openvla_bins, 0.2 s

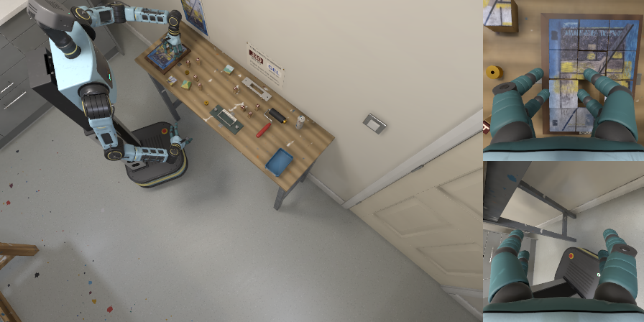R -361 -165 1800, 7 -63 78, 59 66 47, 112, tips 19 -66 131, 19 66 131, -19 66 131, -19 -66 131. L -409 -635 1776, -23 58 78, -73 -63 25, 57, tips 19 36 131, 19 -36 131, -19 -29 131, -19 30 131. Base. Camera 2324, -5 -32 -95

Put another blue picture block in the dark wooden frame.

128 128 128 128 128 128 255 128 128 128 128 128 128 128 128 128 128 128 128 128 129 130 128 128 128 130 128 128 128 128 128 128 128 128 128 128 128 128 128 128 128
